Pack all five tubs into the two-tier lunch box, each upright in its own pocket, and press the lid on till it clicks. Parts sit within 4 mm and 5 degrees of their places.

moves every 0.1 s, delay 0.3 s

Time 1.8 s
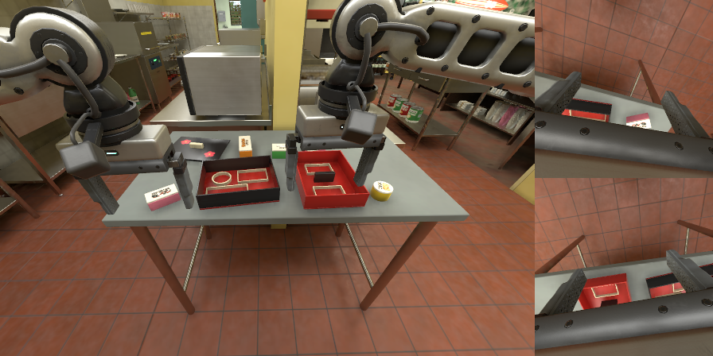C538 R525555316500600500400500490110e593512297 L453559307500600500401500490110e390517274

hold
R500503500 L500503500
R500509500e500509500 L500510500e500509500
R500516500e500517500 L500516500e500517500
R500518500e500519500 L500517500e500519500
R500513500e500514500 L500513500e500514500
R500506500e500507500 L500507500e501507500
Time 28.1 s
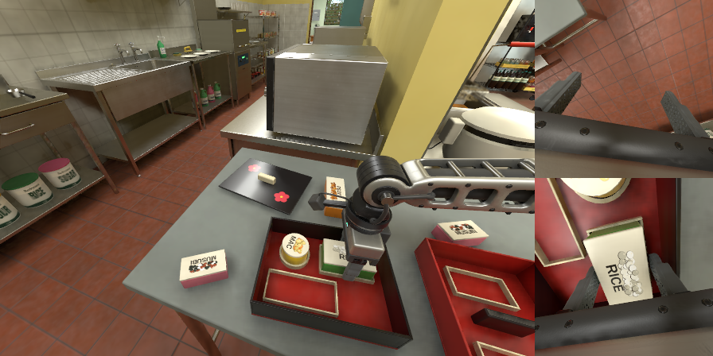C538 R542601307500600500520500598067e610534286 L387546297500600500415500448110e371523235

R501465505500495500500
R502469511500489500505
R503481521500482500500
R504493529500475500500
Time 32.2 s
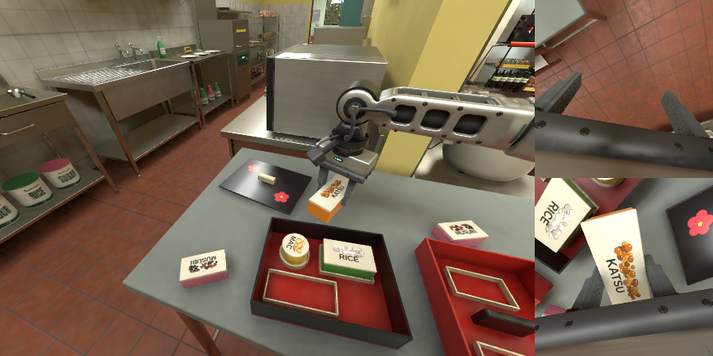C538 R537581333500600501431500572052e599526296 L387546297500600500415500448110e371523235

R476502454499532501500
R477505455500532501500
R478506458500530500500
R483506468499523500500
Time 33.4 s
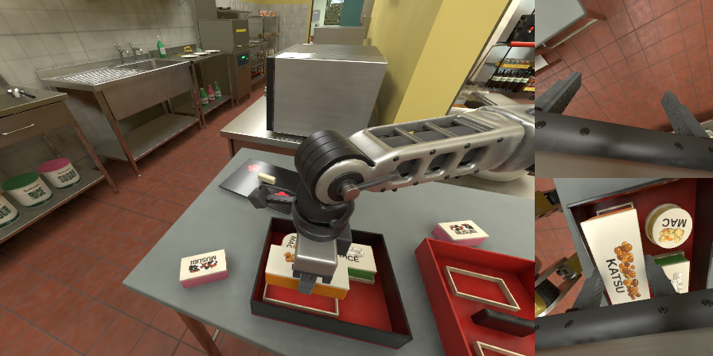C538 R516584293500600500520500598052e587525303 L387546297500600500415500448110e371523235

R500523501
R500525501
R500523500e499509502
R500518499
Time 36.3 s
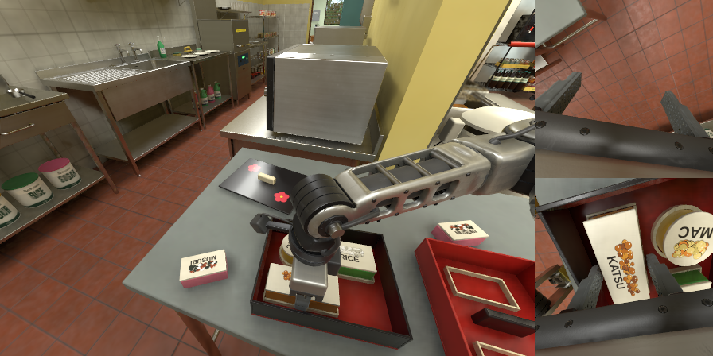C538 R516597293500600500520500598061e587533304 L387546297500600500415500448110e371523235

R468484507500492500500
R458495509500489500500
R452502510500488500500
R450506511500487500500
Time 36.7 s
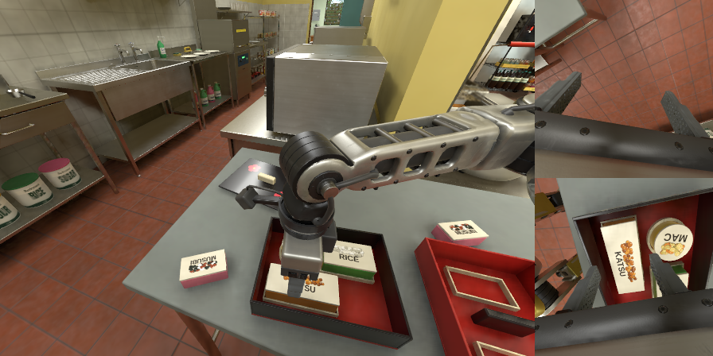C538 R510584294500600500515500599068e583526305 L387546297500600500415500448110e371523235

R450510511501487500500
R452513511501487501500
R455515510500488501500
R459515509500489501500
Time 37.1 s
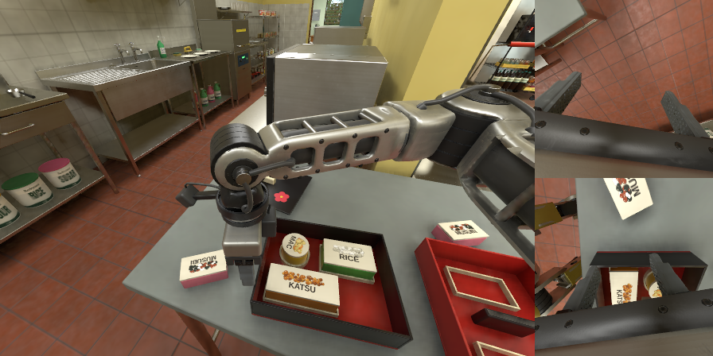C538 R489585299501600499496501600068e563526310 L387546297500600500415500448110e371523235

R470512506501492501500
R482508504501495501500
R492504503
hold
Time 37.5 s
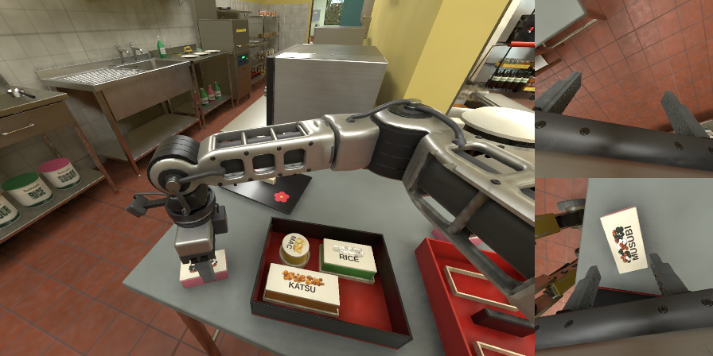C538 R470591302500600499479501598068e543530310 L387546297500600500415500448110e371523235

hold
R501501500500500500496
R500505500
R500510500
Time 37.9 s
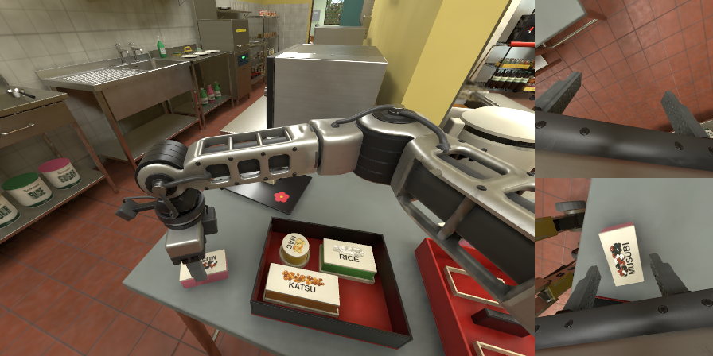C538 R467592303500600500476500597068e539531309 L387546297500600500415500448110e371523235

R500518500
R501523500
R501519500
R500511500
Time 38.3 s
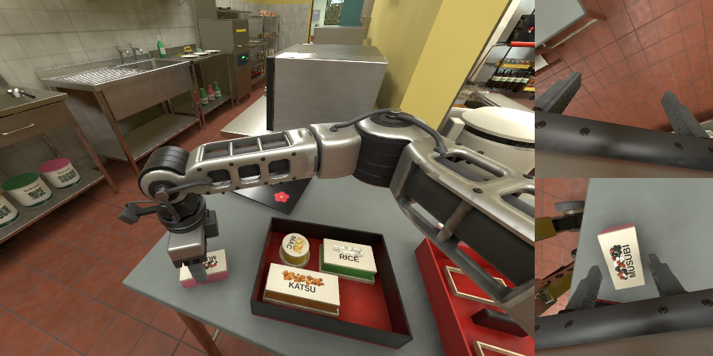C538 R467595303500600500476500597064e539533309 L387546297500600500415500448110e371523235

hold
R500501500
R500500500500500500480
hold
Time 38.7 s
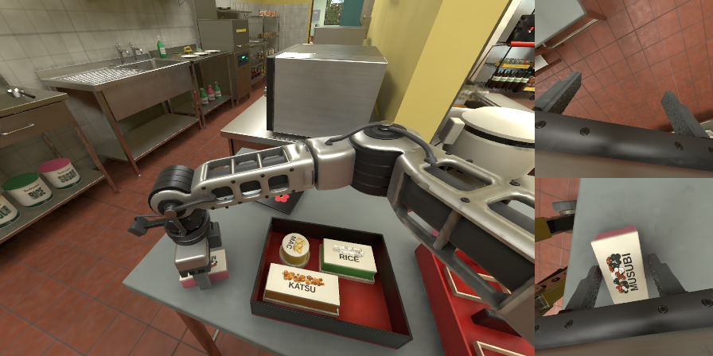C538 R467602303500600500476500597064e539537309 L387546297500600500415500448110e371523235

hold
hold
hold
R500496500
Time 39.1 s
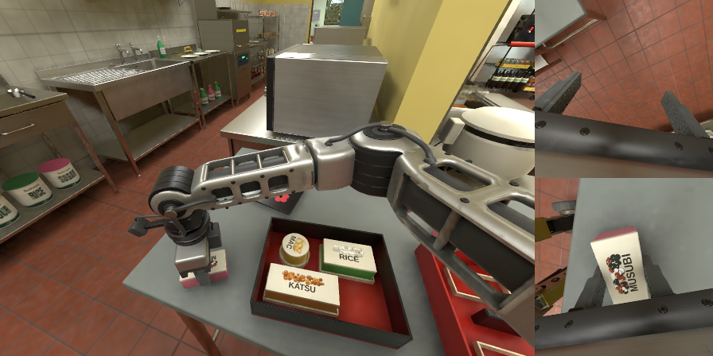C538 R467602303500600500476500597048e538537309 L387546297500600500415500448110e371523235

R501490500
R505478500
R512468501
R522464501e521477503
R532465501e532477503 Le500499500
R541472501500499500500
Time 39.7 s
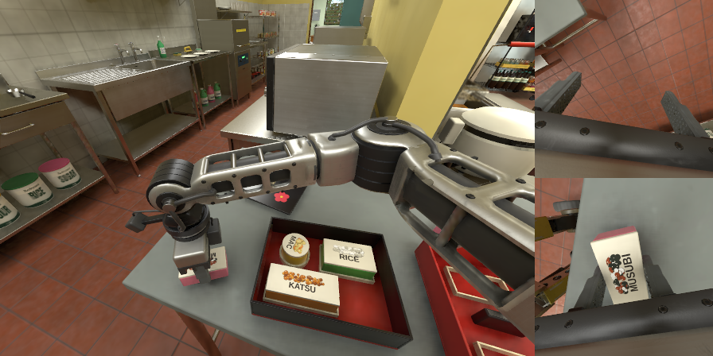C538 R468598303500600500476500597048e540534309 L387546297500600500415500448110e371523235

R547481502500498499500
R550491502499498499500
R552496503
R554499502500499500500
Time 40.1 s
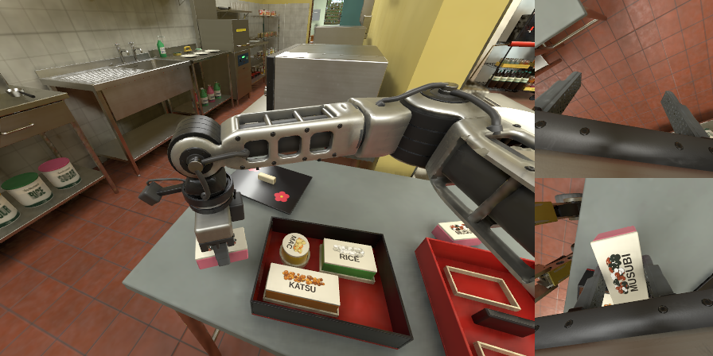C538 R481583304499600501475499597048e554525311 L387546297500600500415500448110e371523235

R554500502500498500500
R554500502
R553500502499498499500
R553500502
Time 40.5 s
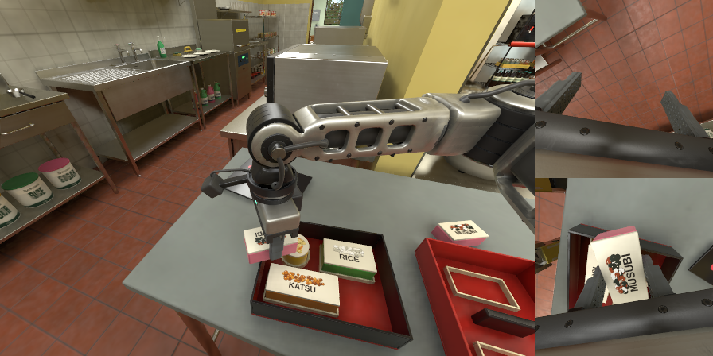C538 R504581305500600500473499596048e577525307 L387547297500600500415500448110e371523234

R553501502500499499500e546501465
R551502502500499500500e541501462
R547502502500498500500
R535502501
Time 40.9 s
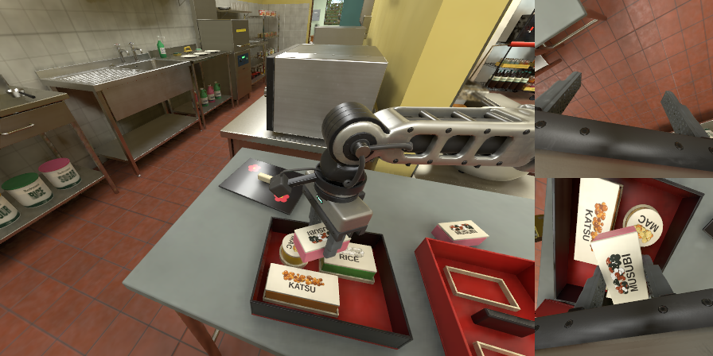C538 R528581306500600500470500595048e599527296 L387546297500600500415500448110e371523234

R522501501
R510501501
hold
R500500500
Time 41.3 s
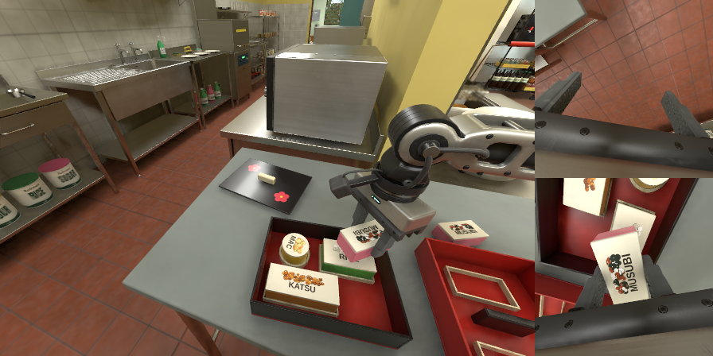C538 R548582306499600500468500595048e615528280 L387546297500600500415500448110e371523234

hold
R500499500 B500500499
B500500493
B500500482
B500500468
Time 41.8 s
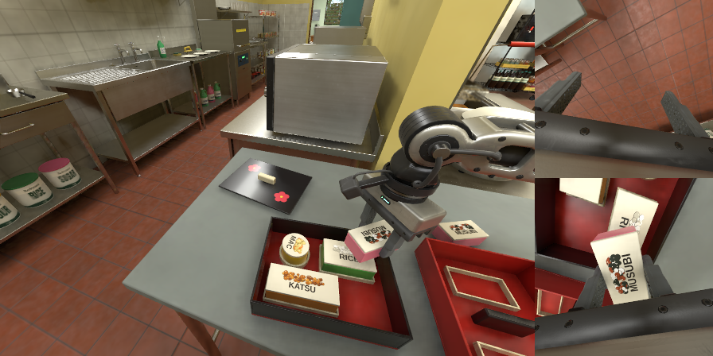C538 R550582307500600500468500595048e617528278 L387546297500600500415500448110e371523234

L501500501 B500500455
R501500499 B500500445
B500500437
L501500500 B500500431
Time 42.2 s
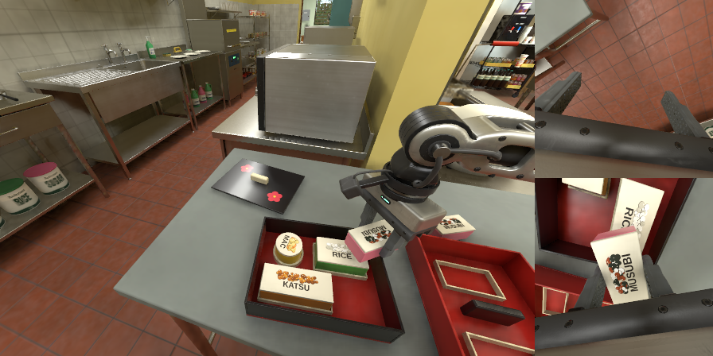C538 R550582307500600500468500595048e617528278 L387546297500600500415500448110e371523235

B500500428
B500500427
B500500428
B500500432
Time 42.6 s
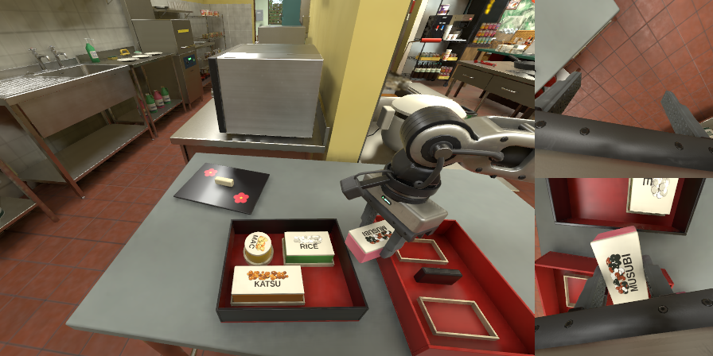C538 R551582306500600500468500595048e617528277 L387546298500600500415500448110e371523235

B500500438
L499500500 B500500447
B500500457
B500500469
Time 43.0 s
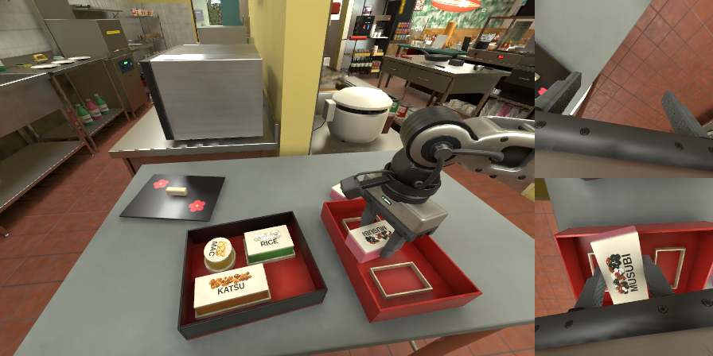C538 R551582306500600500468500595048e617528277 L388546298500600500415500448110e371523235

L499500499 B500500483
R499499501 L499500498
hold
hold
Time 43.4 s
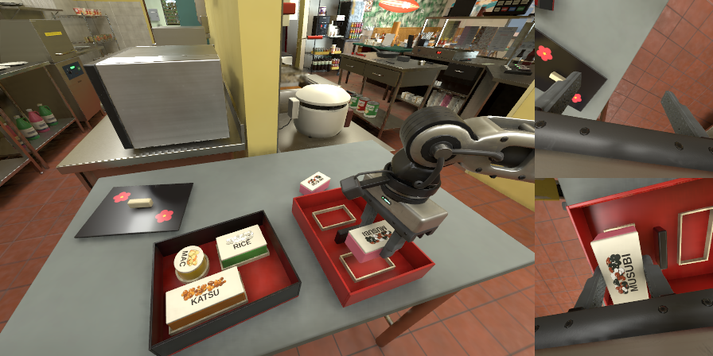C538 R551582306500600500468500595048e617528277 L387546298500600500415500448110e371523235

hold
R502503501
R504507503
R504516503
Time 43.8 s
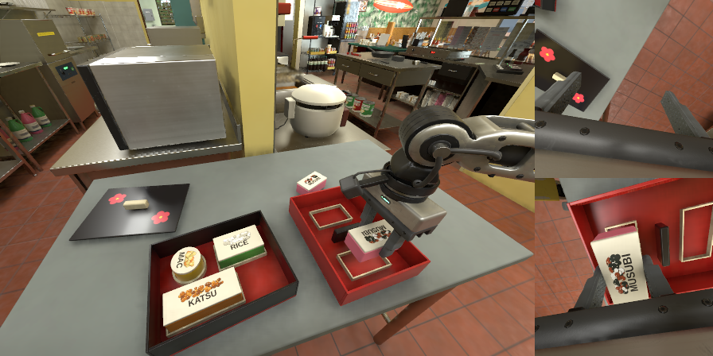C538 R550582307500600500468500595048e617528278 L387546297500600500415500448110e371523234

R503525502501500499500
R502528501
R501527500500500500500
R500521500
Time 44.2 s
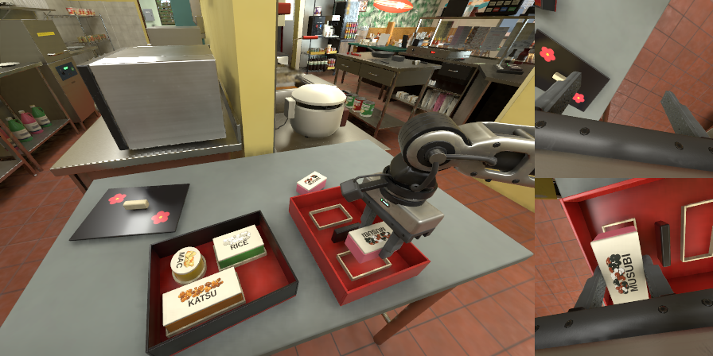C538 R552586308500600500468500595048e617530277 L387546297500600500415500448110e371523234

R500514500
R500508500
R500505500
R500502500
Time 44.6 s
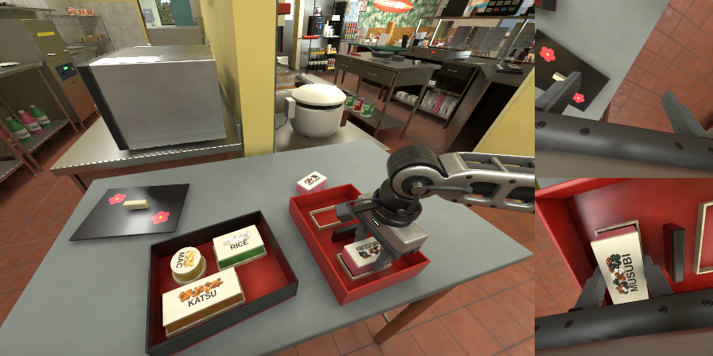C538 R552597308501600500468500595048e617534277 L387546297500600500415500448110e371523234

hold
hold
R500500500
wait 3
R500500500500500500514
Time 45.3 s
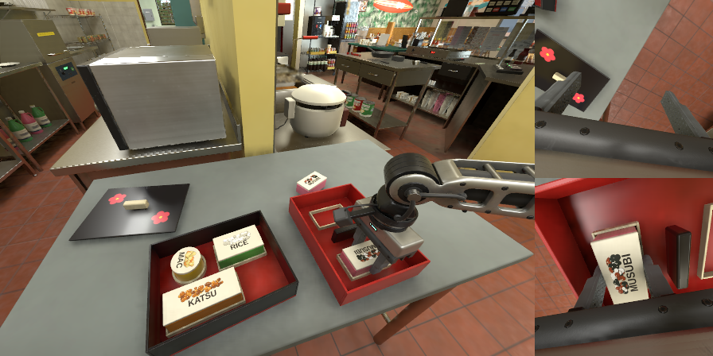C538 R552600308500600500469500595048e617535278 L387546297500600500415500448110e371523234

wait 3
R500499500
R500495500
R500486500
R500473501
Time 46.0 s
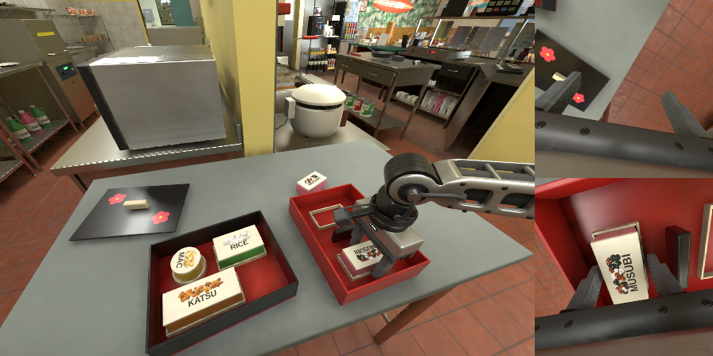C538 R552600308500600500469500595062e617535278 L387546297500600500415500448110e371523234

R499465505500499500506
R496466514500498500500
R492475526500496500500
R489488539499493500500
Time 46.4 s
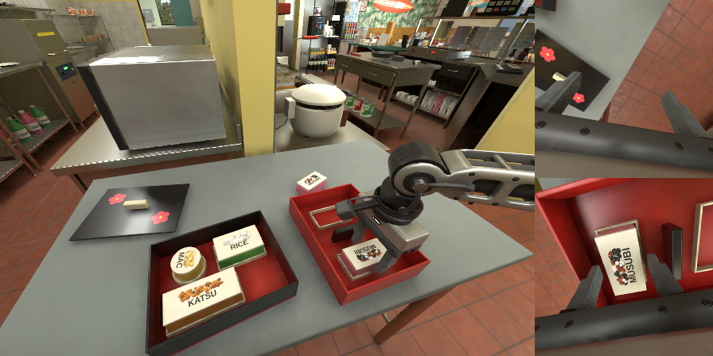C538 R552593308500600500469500595062e617533277 L387546297500600500415500448110e371523234

R486498548499491500500
R485503552500491500500e471498530
R485503554501491500500e468497529
R485503554501490500500e467500527
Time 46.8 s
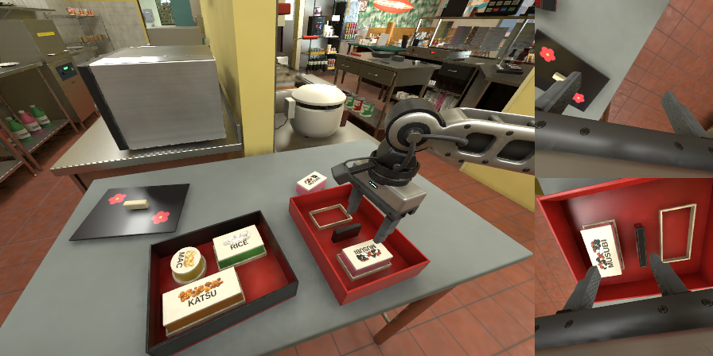C538 R549582319500600500462500593068e612529284 L387546297500600500415500448110e371523235

R485504554501490500500e463501526
R486506554501491500500
R486509552501491500500
R487514546501492500500
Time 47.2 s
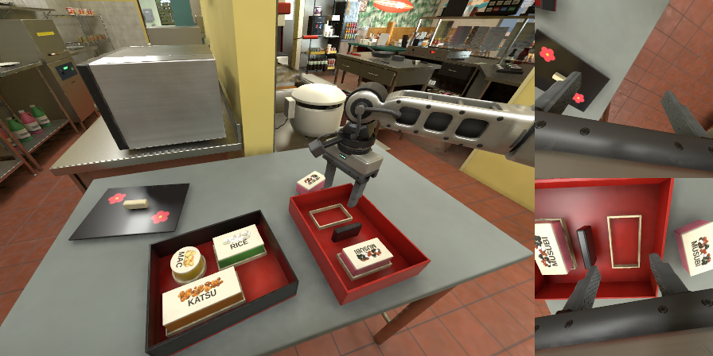C538 R542583342500600499450501586068e598529297 L387547297500600500415500448110e371523234

R490518537501494500500
R494518525501496500500
R497514513501497500500
R500507505
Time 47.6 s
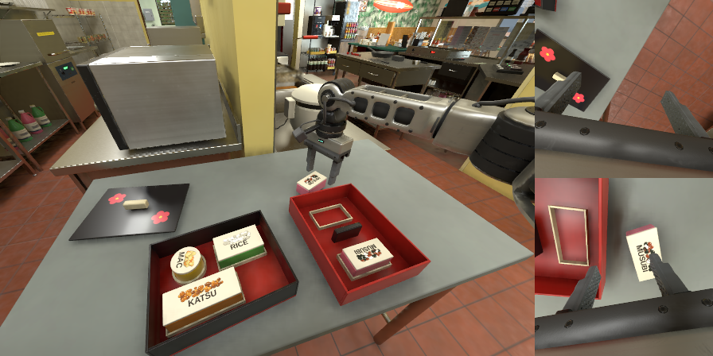C538 R536587364500600499439501579068e579531307 L387546297500600500415500448110e371523234

hold
R500501500
hold
hold
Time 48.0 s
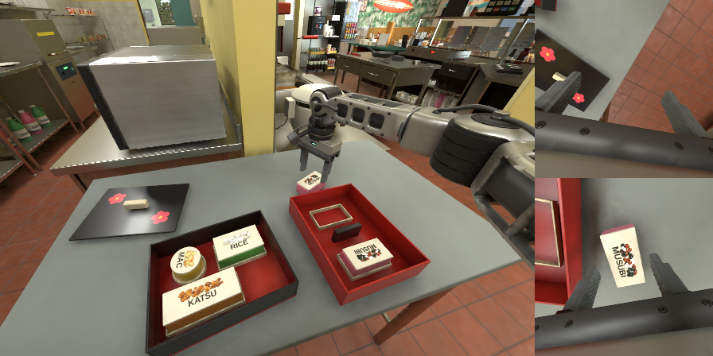C538 R534592371500600499435500576068e571533309 L387546297500600500415500448110e371523234

R501505501500500500496
R502510502
R501518502
R501522501500499499500
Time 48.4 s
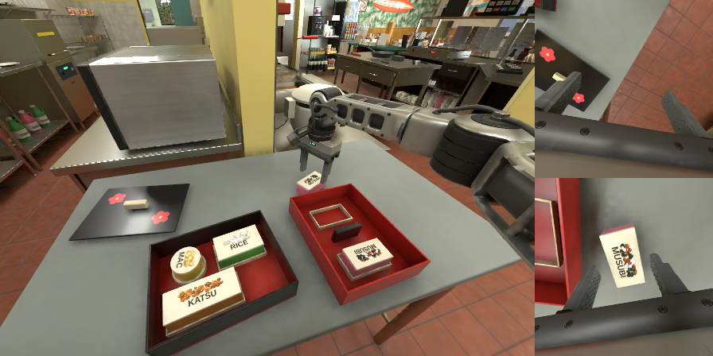C538 R534592371500600500435500576068e571534309 L387546297500600500415500448110e371523235

R500519500
R499511500
R500505500
hold
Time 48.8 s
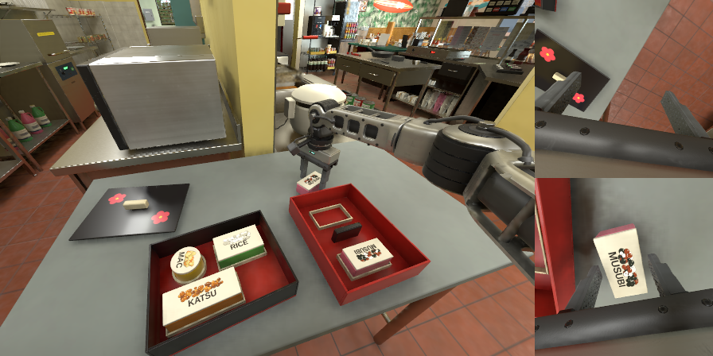C538 R535600372501600499434501575064e570537309 L387546297500600500415500448110e371523234

hold
R500500500501500501480
hold
R500500500500500500500
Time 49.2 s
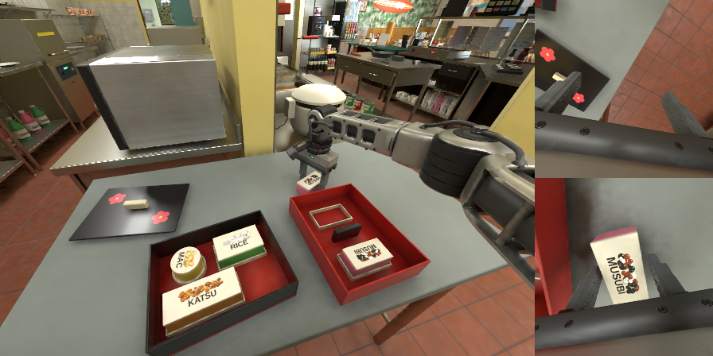C538 R535602372501600500434501575064e569539309 L387546297500600500415500448110e371523235

hold
R500499500
R500495500
R500488500
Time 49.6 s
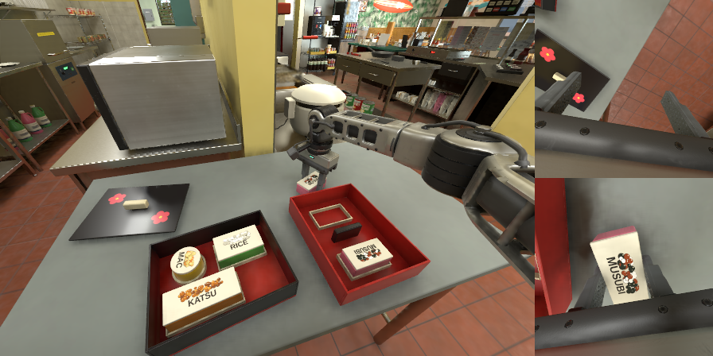C538 R535602372500600500434500575048e570539309 L387546297500600500415500448110e371523235

R500475498500501500500
R501464494500502500500
R504459485500505500500
R506461475500509500500
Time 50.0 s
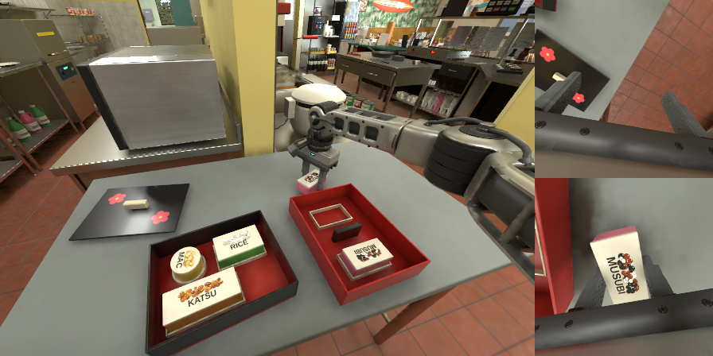C538 R535599371500600500434500576048e570537309 L387546297500600500415500448110e371523234

R508473464499513500500
R510487455499516500500
R511499452499517500500
R510505453499517500500
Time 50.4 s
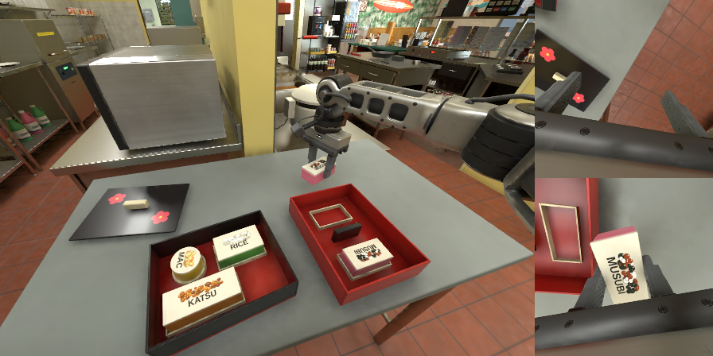C538 R537582363500600501443499582048e579530307 L387546297500600500415500448110e371523234

R507507464499513500500
R505506477499508500500
R502504489499504500500
hold
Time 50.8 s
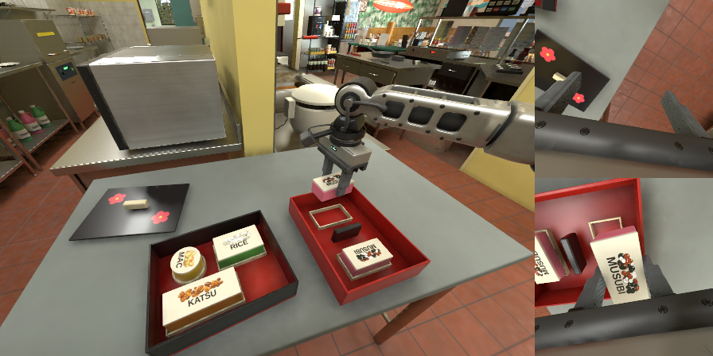C538 R541582343500600500464500593048e595529299 L387546297500600500415500448110e371523235

hold
hold
R500503500
R500509500501500499500
R501517500e500503500
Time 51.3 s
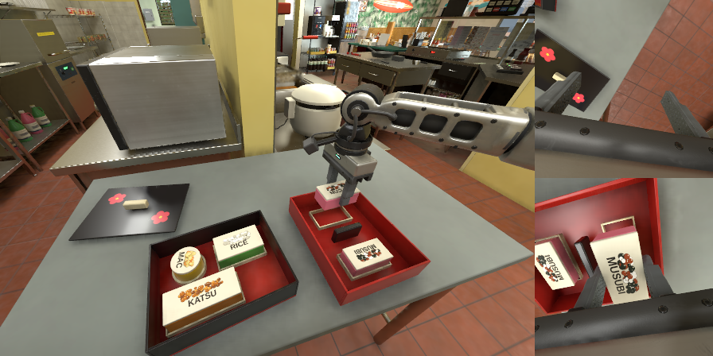C538 R542583339500600500469500595048e599530296 L387546297500600500415500448110e371523234

R500524500501500499500
R500526500501500499500
R500524500
R500518500
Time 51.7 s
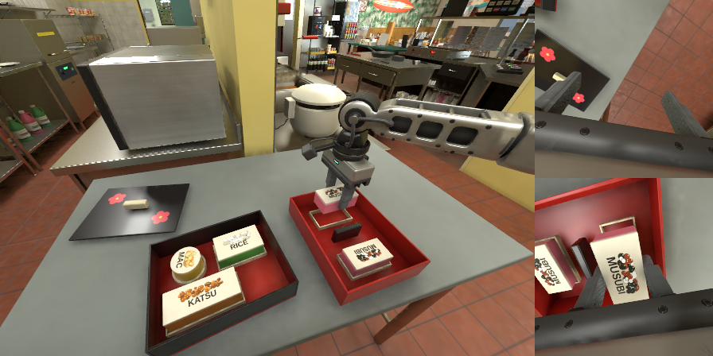C538 R542588339501600500469500595048e599531296 L387546297500600500415500448110e371523234

R500512500
R500507500
R500504500
hold
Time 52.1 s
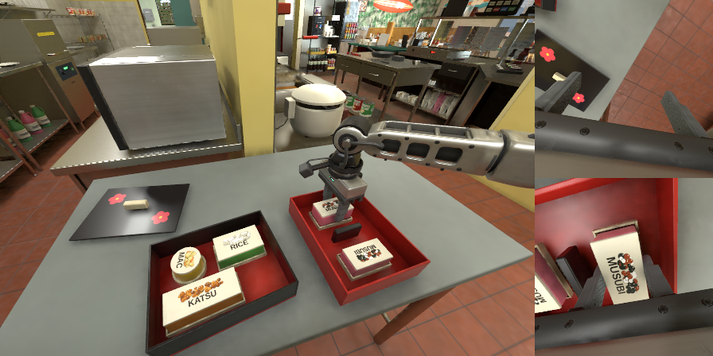C538 R542598339502600501469500595048e599535296 L387546297500600500415500448110e371523234

hold
R500500500500500500500
hold
hold
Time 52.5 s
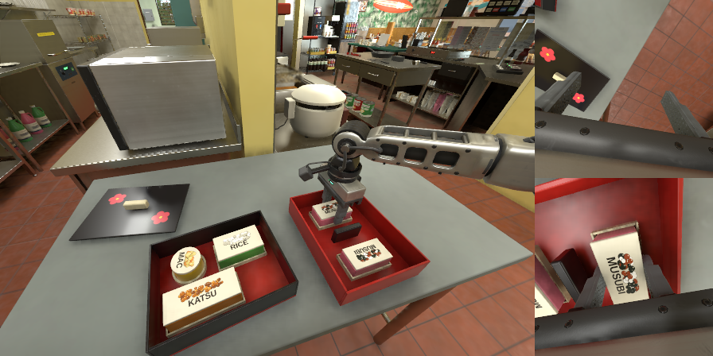C538 R542600339502600501469500595048e599536296 L387546297500600500415500448110e371523234

hold
R500500500500500500514
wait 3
R500499500
R500496500500500499500
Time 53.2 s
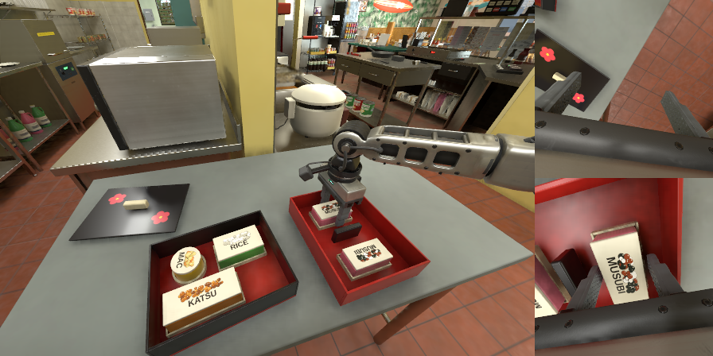C538 R542600339502600501469500595062e599536296 L387546297500600500415500448110e371523234

R500489499
R500476499
R501467497
R503468490
R506477481499500501472
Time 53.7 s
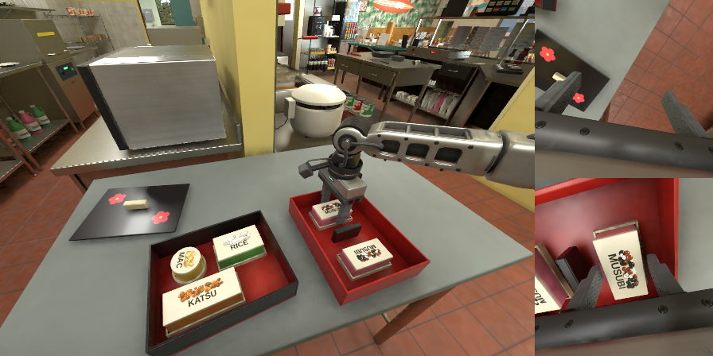C538 R542596339503600501469500595062e599535296 L387546297500600500415500448110e371523234

R510491472
R510502468499500502500
R508506474
R505505484
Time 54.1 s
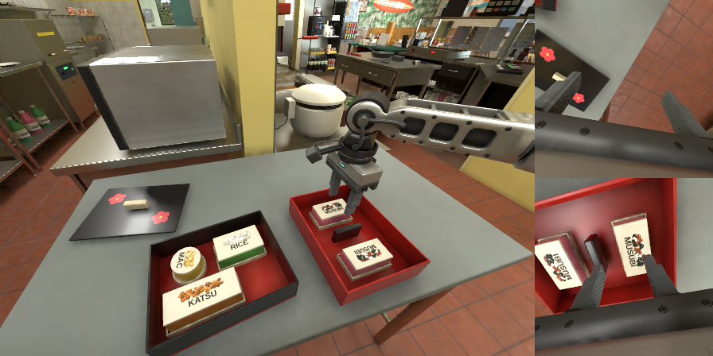C538 R544584333501600501469500595038e602530294 L387546297500600500415500448110e371523234

hold
hold
R500500500
hold
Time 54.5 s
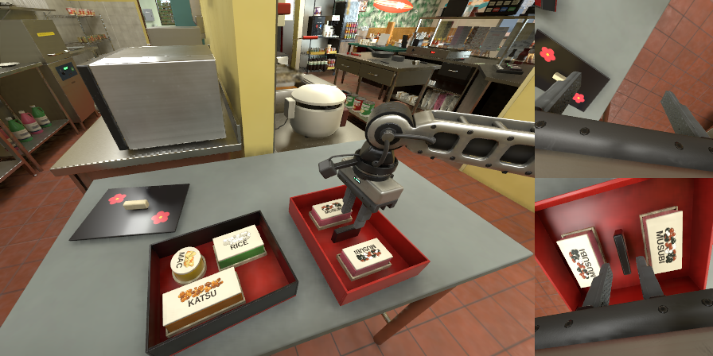C538 R547586323500600500469500595034e609531287 L387546297500600500415500448110e371523234

R500501500500500500496
R500505500
R500511500
R500518500
R500524500
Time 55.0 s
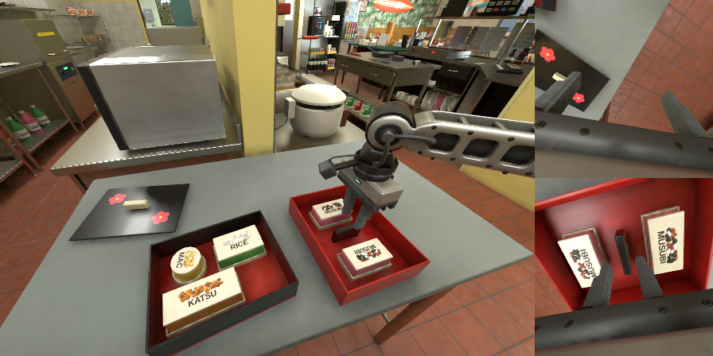C538 R547586323500600500469500595030e609531287 L387546297500600500415500448110e371523234

R500525500
R500522500e499504501
R500514500
R500507500500500500470
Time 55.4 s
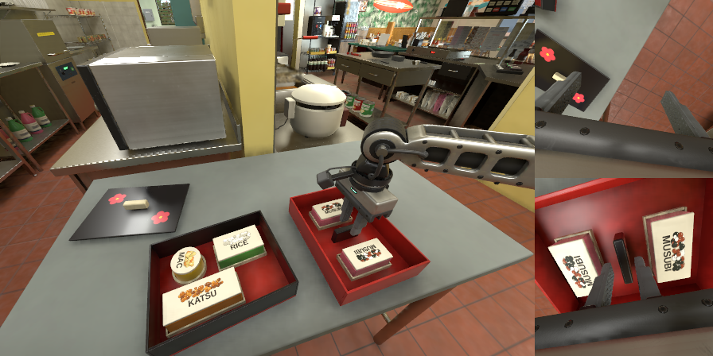C538 R547594323500600500469500595030e609534287 L387546297500600500415500448110e371523234

hold
hold
hold
R500500500
